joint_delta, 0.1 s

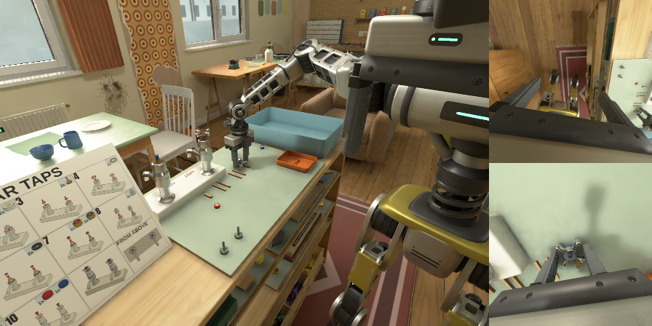R joints 71 118 -106 95 -83 56 55, 139 -619 29, 0 0 -100, -99 -15 0, 47. L joints 132 10 -101 78 -50 96 -114, 404 -1 389, 0 0 -100, 0 -100 0, 110. Torso joints 467. Base. Camera 649 60 513, -53 -68 -50, -78 63 -4

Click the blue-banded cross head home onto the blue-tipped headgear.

R500500500500500500500460 B500500500
